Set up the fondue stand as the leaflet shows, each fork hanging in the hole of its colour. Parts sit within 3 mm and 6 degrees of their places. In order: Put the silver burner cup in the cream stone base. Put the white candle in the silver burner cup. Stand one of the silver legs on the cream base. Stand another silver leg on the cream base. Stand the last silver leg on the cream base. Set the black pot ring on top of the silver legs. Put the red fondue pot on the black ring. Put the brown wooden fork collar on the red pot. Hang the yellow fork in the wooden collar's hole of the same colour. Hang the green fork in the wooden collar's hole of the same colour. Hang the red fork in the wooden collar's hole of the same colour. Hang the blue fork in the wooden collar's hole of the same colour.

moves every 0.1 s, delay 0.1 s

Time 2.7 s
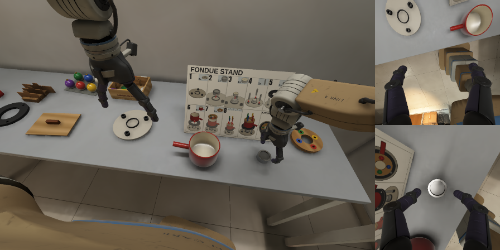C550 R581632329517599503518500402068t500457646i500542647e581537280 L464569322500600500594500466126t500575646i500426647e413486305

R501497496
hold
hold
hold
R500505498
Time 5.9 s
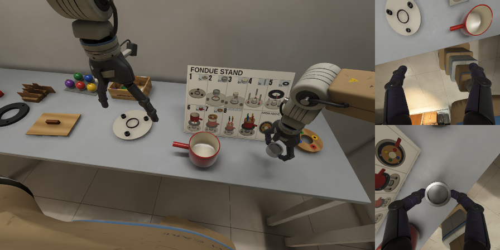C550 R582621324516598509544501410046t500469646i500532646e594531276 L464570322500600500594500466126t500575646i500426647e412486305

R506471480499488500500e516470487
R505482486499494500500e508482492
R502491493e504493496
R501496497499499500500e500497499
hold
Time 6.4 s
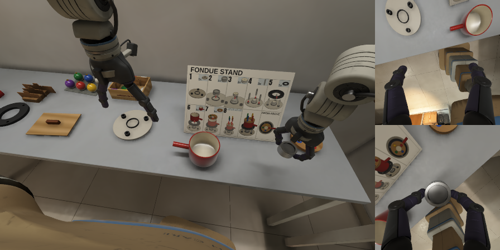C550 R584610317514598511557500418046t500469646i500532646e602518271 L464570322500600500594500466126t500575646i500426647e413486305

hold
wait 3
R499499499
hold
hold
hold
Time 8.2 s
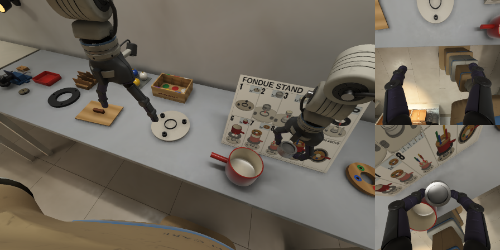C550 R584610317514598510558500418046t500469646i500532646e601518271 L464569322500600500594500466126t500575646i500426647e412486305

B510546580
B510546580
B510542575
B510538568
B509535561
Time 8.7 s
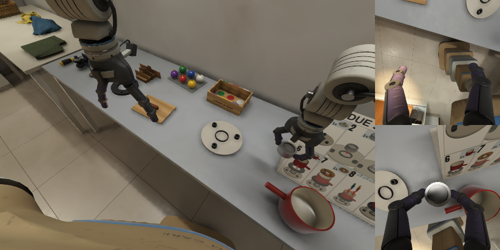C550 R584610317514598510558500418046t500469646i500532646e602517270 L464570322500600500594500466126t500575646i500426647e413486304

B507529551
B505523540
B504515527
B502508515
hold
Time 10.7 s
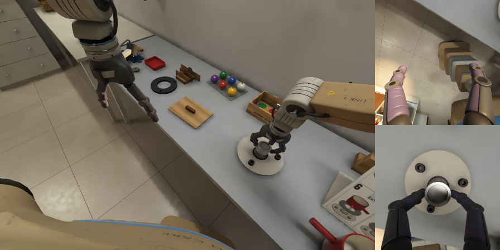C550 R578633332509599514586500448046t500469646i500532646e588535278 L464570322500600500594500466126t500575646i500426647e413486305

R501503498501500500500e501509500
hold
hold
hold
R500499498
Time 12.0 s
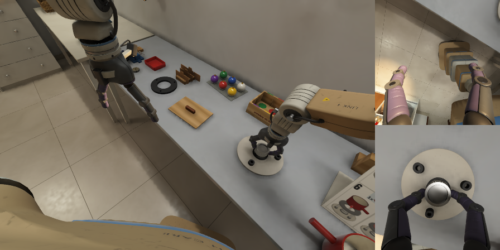C550 R578637333509598515586500449046t500469646i500532646e588539278 L464570322500600500594500466126t500575646i500426647e413486305

R500504498
R500503498
hold
hold
hold
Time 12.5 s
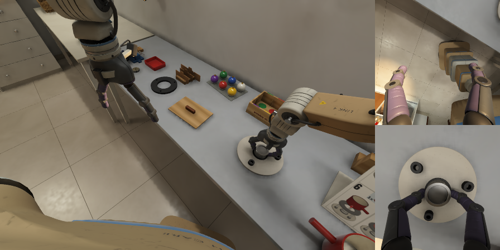C550 R579640333509598515586500449046t500469646i500532646e588540278 L464570322500600500594500466126t500575646i500426647e413486305

R500501499t500507499i500489498
R500502499t500499500i500499500
Rt500498500i500502500
R501500498t500496500i500504500
Rt500492500i500509500
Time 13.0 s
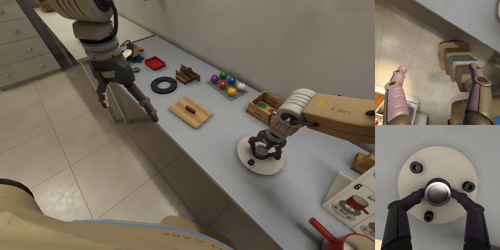C550 R579641333509598515586500449049t500467646i500533647e587541278 L464570322500600500594500466126t500575646i500426647e413486305

Rt500492500i500509500
Rt500495500i500506500
Ri500501500
R500496498
R500491498
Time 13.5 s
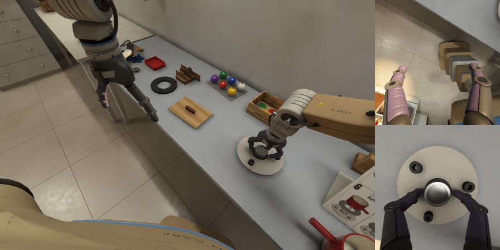C550 R579641333509598515586500449065t500460646i500541647e588541278 L464570322500600500594500466126t500575646i500426647e413486305

R500481498t500505500i500495500
R501470498501500499500
R501459496502500499500i500495500
R502449492503499498500t500503500i500496500
R504443487504499498500t500507499i500490499
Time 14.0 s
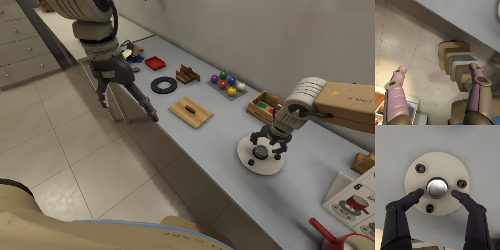C550 R579630332510598517586500449056t500464646i500537647e591533277 L464570322500600500594500466126t500575646i500426647e413486305

R506443482504500497500t500501500i500499500
R508445477505500497500t500499500
R509446473505500497500
R510448468504500497500
R511451466504500497500
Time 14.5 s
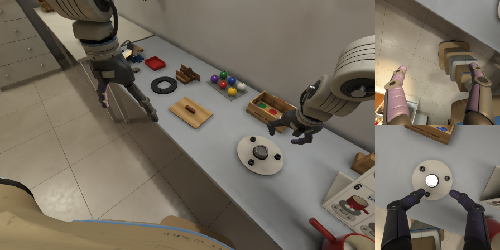C550 R581604325514596526587501450051t500466646i500533647e603512268 L464570322500600500594500466126t500575646i500426647e413486305

R511455465503499497500e513462468
R511463468502500498500e509466469
R509471474501500499500e507476475
R505482483
R503490490
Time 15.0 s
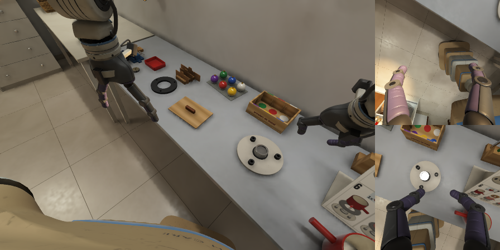C550 R587580309518593533587501451053t500465646i500534647e611495253 L464570322500600500594500466126t500575646i500426647e413486305

R502495494500501499500
hold
R499499499500500500500
R499499499
hold
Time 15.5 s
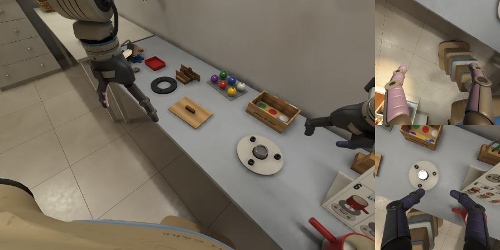C550 R588578306519593533587500450053t500465646i500534647e612493250 L464570322500600500594500466126t500575646i500426647e413486305

B500498500
B500492497
B500483492
B501473486
B501464482
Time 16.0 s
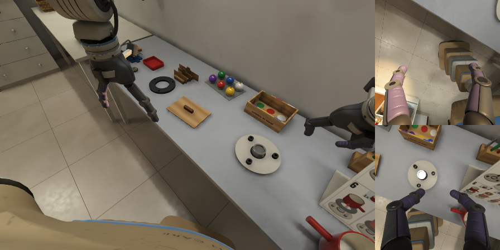C550 R588578306519593533587500451053t500465646i500534647e613494250 L464570322500600500594499466126t500575646i500426647e414486305

B500455478
B500447474
B500441471
B500435469
B500431467
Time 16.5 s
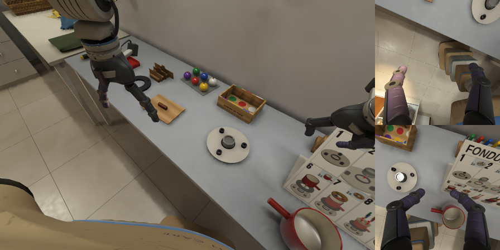C550 R588578306518593533587500451053t500465646i500534647e612494250 L464570322500600500594500466126t500575646i500426647e413486305

B500430466
B500428465
B500429465
B500431466
B499433467
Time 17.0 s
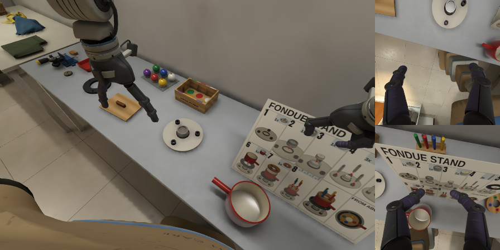C550 R587578306518593533587500451053t500465646i500534647e611493250 L464570322500600500594500466126t500575646i500426647e412486305

B500438470
B500444473
B500450475
B500459480
B500467484
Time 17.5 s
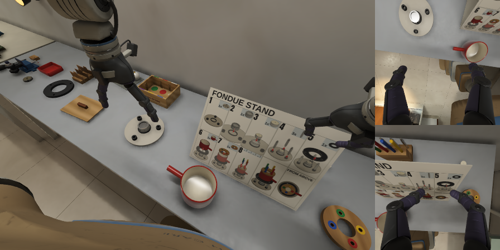C550 R587578306518593533587501451053t500465646i500534647e611494250 L464570322500600500594500466126t500575646i500426647e412486305

B500477489
B500487493
hold
hold
hold
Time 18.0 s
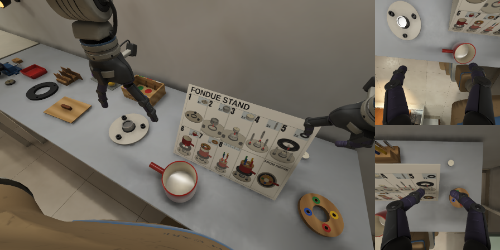C550 R587578306518593533587500451053t500465646i500534647e610493251 L463570322500600500594500466126t500575646i500426647e411487306

hold
hold
R502493499
R504485501e497490493
R513477508e497486488
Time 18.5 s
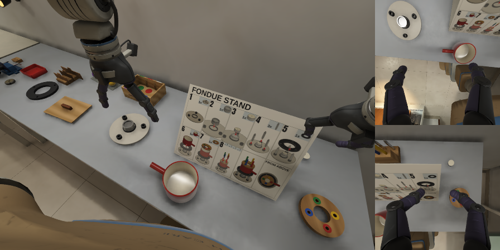C550 R588577306518593533587500451053t500465646i500534647e611493250 L464570322500600500594500466126t500575646i500426647e412486305

R525474515e501491489
R539479524e506501494
R549488530e508510502
R552500532e508517510
R552511532e506520515
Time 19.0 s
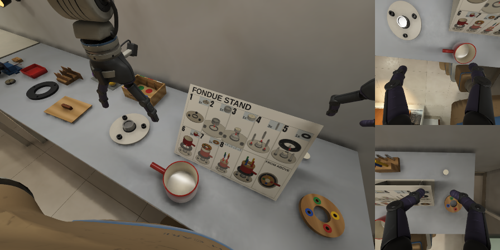C550 R603568316518593532587500451053t500465646i500534647e613491246 L464570322500600500594500466126t500575646i500426647e413486305

R544527527e506527518
R535542521e507533519
R524555514
R514559508e509540516
R507563503e509543514
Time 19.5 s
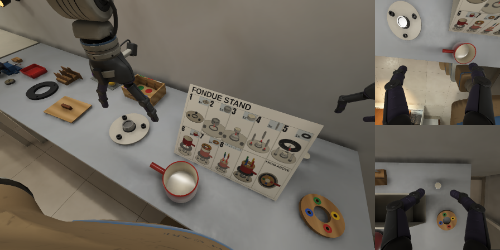C550 R623584329518593532587500451053t500465646i500534647e616504254 L464569322500600500594500466126t500575646i500426647e412486305

R502565500e507544512
R499564499e504546511
R498564499e501548510
R498557498
R498550498
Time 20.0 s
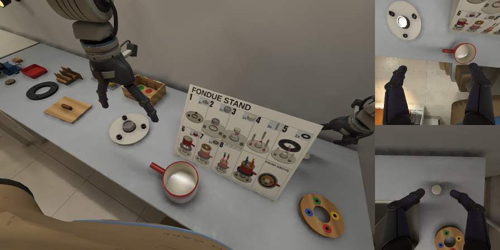C550 R626613330518593532587500451053t500465646i500534647e620527259 L464570322500600500594500466126t500575646i500426647e412486305

R498533498
R498518499
R498508499
R499503499
R499502498
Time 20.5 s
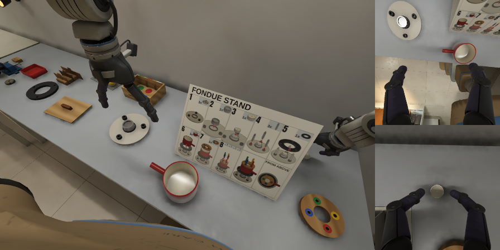C550 R625633330518593533587500451053t500465646i500534647e618537261 L464570322500600500594500466126t500575646i500426647e412486305

hold
hold
hold
R499504499
R499511498
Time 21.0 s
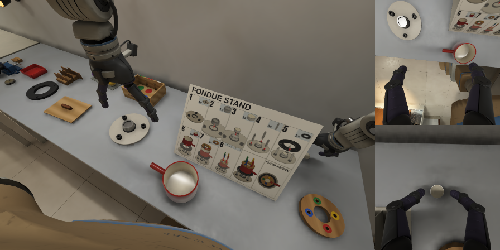C550 R625634330518593533587500451053t500465646i500534647e618538261 L464570322500600500594500466126t500575646i500426647e412486305

R498518497e495518504
R499522497500501500500t500505500i500495500e494522503
R499518498e493517504
R499511498t500505500i500495500e495512503
R499504499t500505500i500495500
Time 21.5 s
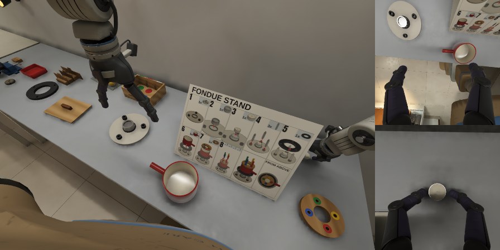C550 R625643330518593532587500450045t500469646i500531647e616545262 L464570322500600500594500466126t500575646i500426647e412486305

R500502498t500505500i500495500
R500500499t500505500i500495500
Rt500505500i500495500
Rt500501500i500498500
Rt500503499i500495499
R500497499t500506498i500490497
R500493499t500509497i500486496
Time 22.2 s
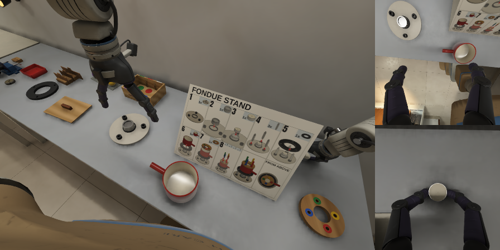C550 R625645330519593532587500450035t500475646i500526647e616547262 L464570322500600500594500466126t500575646i500426647e412486305

R500487498t500509497
R504480491499501500500t500510497i500486496
R507475483498502501500
R508469470497504502500
R506467459496505502500
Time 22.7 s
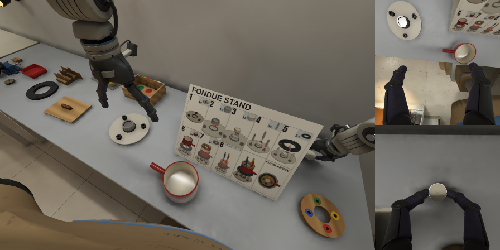C550 R627638326519593531586500449033t500476646i500525646e620541259 L464570322500600500594500466126t500575646i500426647e412486305

R502466453495506503500
R497465452494507504500
R490465454493508505500
R484463457492509506500
R477461464491509506500
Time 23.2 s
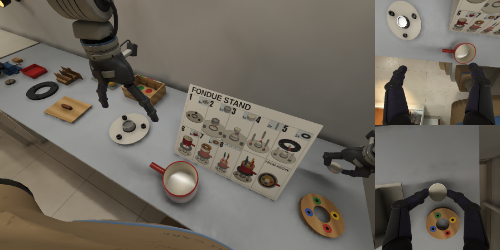C550 R626621304516596522580501440033t500476646i500525646e632529244 L464570322500600500594500466126t500575646i500426647e412486305

R471459469491509506500e496472498
R463459477492509506500e489463505
R458461486494509505500e482459511
R453463494495508504500e475460517
R450468501496507503500e472467522
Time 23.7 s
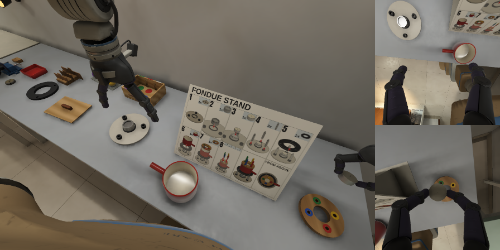C550 R610601291509599509569501428033t500476646i500525646e629513241 L464570322500600500594500466126t500575646i500426647e412486305

R446473507499505500500e466469526
R444478511501504498500e460473530
R444486513503503496500e455481533
R443493515506502494500
R444505514508500491500
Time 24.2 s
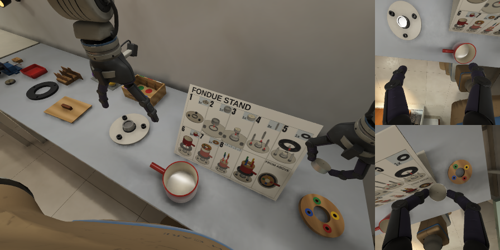C550 R584589295511599508563499422033t500476646i500525646e611498254 L464570322500600500594500466126t500575646i500426647e413486305

R446515512509498489500e431497535
R458527506508498490500e435505530
R471533500507498492500e449517525
R484530497505498496500e470520518
R493520496503499498500
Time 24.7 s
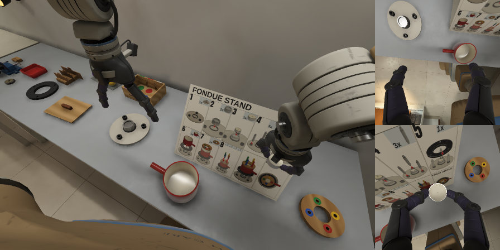C550 R561598300528594521564499423033t500476646i500525646e581499271 L464570322500600500594500466126t500575646i500426647e413486305

R499508497
R500502498
hold
hold
hold
hold
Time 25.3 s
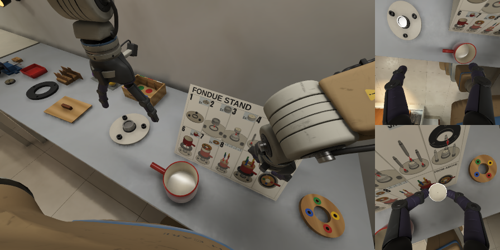C550 R559604300529593524564499423033t500476646i500525646e576503274 L464570322500600500594500466126t500575646i500426647e413486305

R501499498
R502499498
hold
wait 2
R500496499 L500496498e500503505
R500490499e508501503 L501490498e499505511
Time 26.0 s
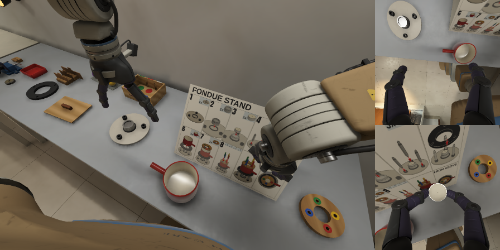C550 R559604299529593524564499423033t500476646i500525646e577503274 L464570322500600500594500466126t500575646i500426647e413486305

R500481499e512499504 L501482499e499503515
R501475498e512494503 L501475499e500499515
R501474498e509489502 L501473498e501494512
R501476498e506489502 L500476498e502487507
R501478498e506489502 L500477498e502482503
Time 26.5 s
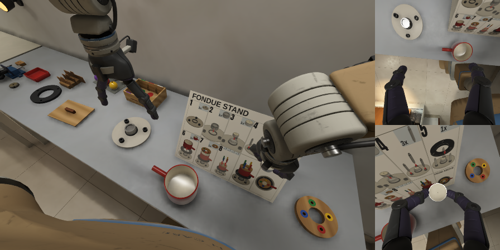C550 R559602300529593524564500424033t500476646i500525646e581507275 L464568323500600500594500466126t500575646i500426647e412494311

R500480498e505490503 L501479498e502481502
R500482499e504492503 L501481498e502481502
R500487499e503493503 L501487498e502484503
hold
hold
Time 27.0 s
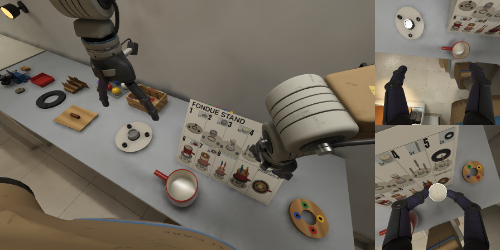C550 R560604300529593524564499423033t500476646i500525646e583514277 L464570323500600500594500466126t500575646i500426647e412496312

hold
hold
hold
B501503502
B502512511
B505527524
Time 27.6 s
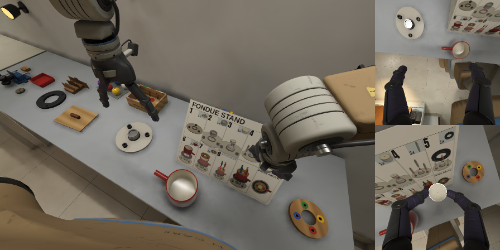C550 R560604300529593524564500423033t500476646i500525646e583513277 L464570323500600500594500466126t500575646i500426647e412495312

R497498500 B507541536
B508552545
B509559550
B510561552
B509556549
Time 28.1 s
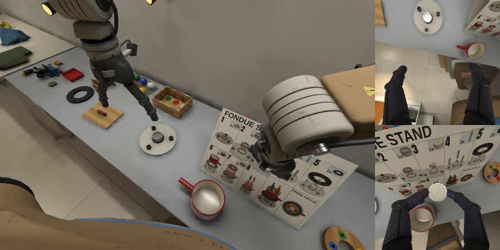C550 R559604300529593524564499423033t500476646i500525646e582513277 L463570323500600500594500466126t500575646i500426647e411495312

B507548543
B506536532
B503520518
B503510509
B506513512
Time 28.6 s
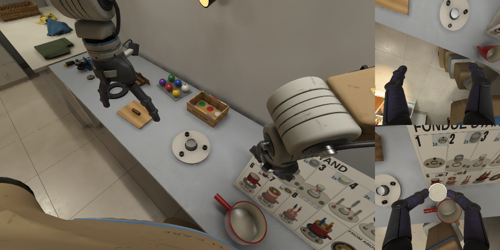C550 R561604299529593524564499423033t500476646i500525646e586513275 L465570322501600500594499466126t500575646i500426647e415495311

B513525524
B518539536
B522548545
B524553550
B525554551
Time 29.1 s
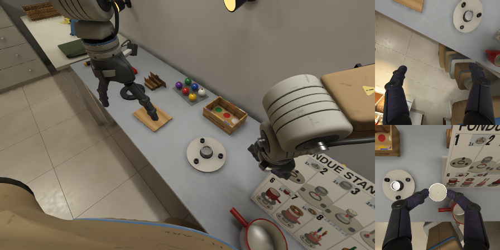C550 R559604301529593524564500424033t500476646i500525646e578514282 L463570324500600500594500466126t500575646i500426647e406496314

B524551548
B520543541
B514530529
B508516516
hold
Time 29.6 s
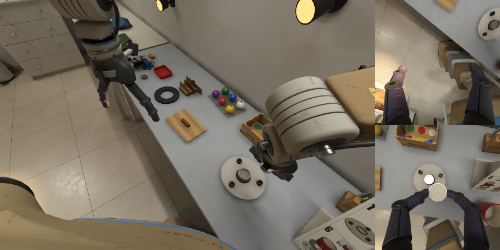C550 R560604299529593523564499423033t500476646i500525646e585513275 L465570322500600499594499466126t500575646i500426647e414495311

hold
hold
hold
hold
hold
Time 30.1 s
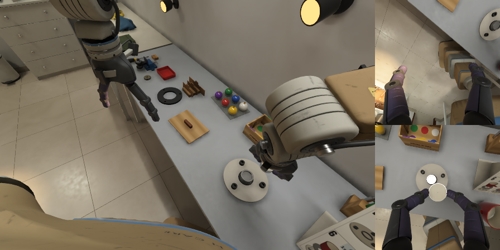C550 R560604300529593524564500423033t500476646i500525646e583513277 L464570323500600500594500466126t500575646i500426647e412495313

hold
hold
hold
hold
R501503503e498499500
